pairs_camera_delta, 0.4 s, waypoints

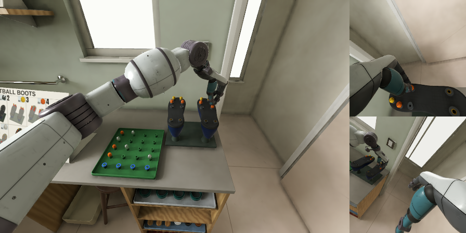R 449 -83 189, 0 81 59, 5 -59 81, 119, tips 21 -14 152, 30 130 154, 6 130 155. L 185 -73 652, 1 81 59, -90 26 -34, 0, tips 22 -51 153, 25 -67 155, 9 -54 92. Base. Head 3 36. Camera 513, 0 -81 -59

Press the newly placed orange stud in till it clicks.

R: position x=+0 y=+0 z=+0 thumb thumb_x=+0 thumb_y=+0 thumb_z=+0 index index_x=+0 index_y=+0 index_z=+0 | L: position x=+0 y=+11 z=+8 thumb thumb_x=+2 thumb_y=-22 thumb_z=-8 index index_x=+4 index_y=+22 index_z=-9 middle middle_x=+0 middle_y=+0 middle_z=-7 | base forward=+0 left=+0 turn_left=+0.0
